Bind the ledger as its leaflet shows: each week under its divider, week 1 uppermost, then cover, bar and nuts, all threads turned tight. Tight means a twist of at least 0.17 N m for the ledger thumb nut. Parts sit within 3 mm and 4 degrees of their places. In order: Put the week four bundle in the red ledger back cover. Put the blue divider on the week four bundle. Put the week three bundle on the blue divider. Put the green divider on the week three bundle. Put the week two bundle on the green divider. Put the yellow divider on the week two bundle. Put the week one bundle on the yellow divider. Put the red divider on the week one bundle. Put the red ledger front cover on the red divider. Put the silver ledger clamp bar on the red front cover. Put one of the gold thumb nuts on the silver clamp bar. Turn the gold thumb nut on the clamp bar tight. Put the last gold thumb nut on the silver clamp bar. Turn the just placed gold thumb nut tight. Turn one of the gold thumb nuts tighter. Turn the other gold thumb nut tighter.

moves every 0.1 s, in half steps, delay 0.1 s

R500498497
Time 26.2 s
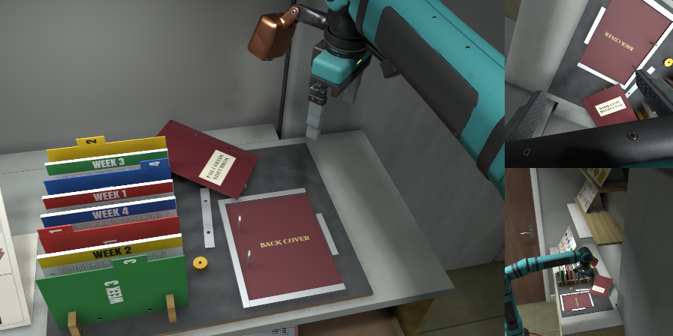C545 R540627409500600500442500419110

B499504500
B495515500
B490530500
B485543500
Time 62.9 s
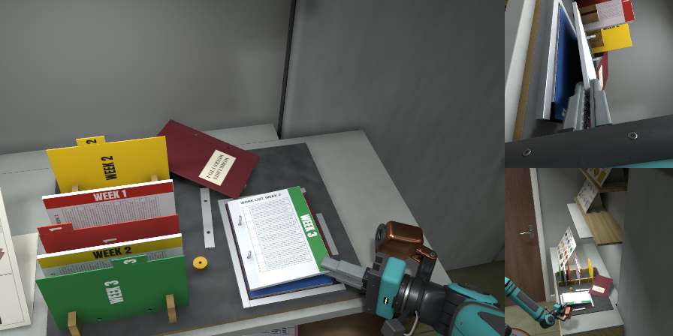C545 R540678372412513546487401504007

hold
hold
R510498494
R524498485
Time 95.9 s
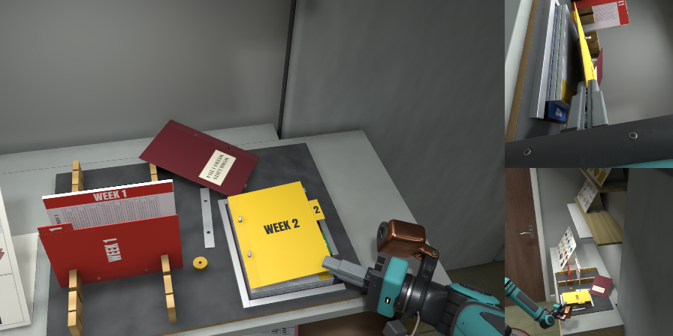C545 R540677372412510546488401499000

R499504501
R497502500499500501500
R499502499
hold
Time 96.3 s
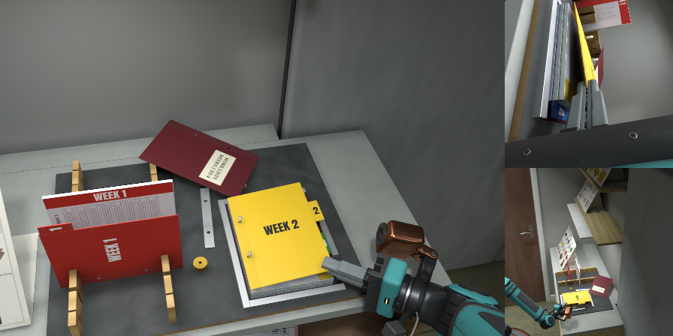C545 R540678372412510546488401499000

R502500496
hold
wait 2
R501498499500500500515
hold
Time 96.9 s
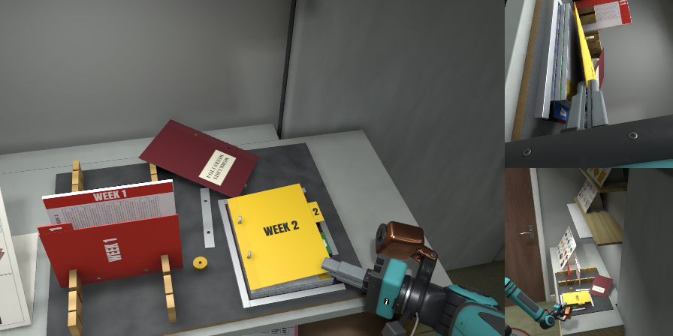C545 R540678372412510546488401500000

hold
hold
R502498496
R516498488500500500500
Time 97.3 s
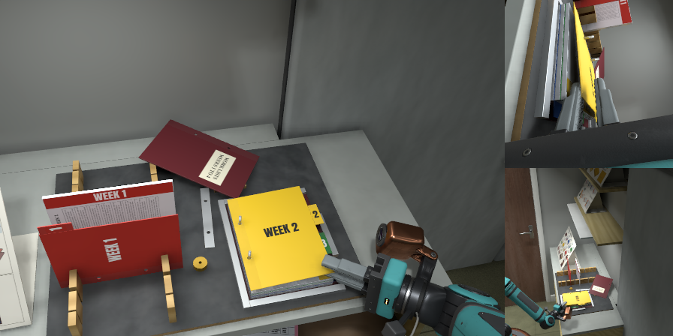C545 R540678372412511546488401500015

R531498480
R545498475
R547496474
R535498479
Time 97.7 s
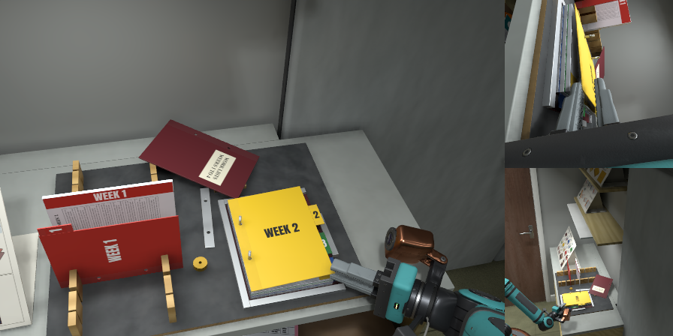C545 R545678370412511546488401500015

hold
R507498493
hold
hold
R504470496501500499505
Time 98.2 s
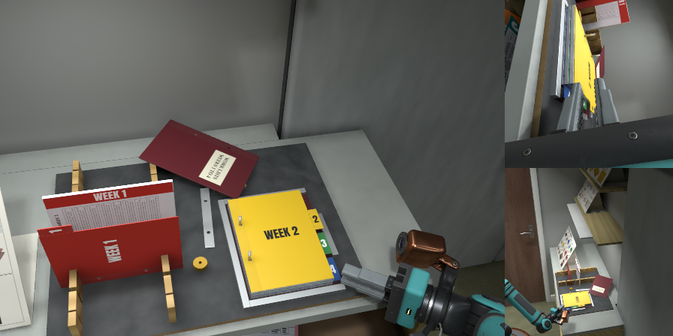C545 R548678368412511546488401500015

R506444495503498497500
R493424498512490492500
R473422506523480486500
R451432517535468480500
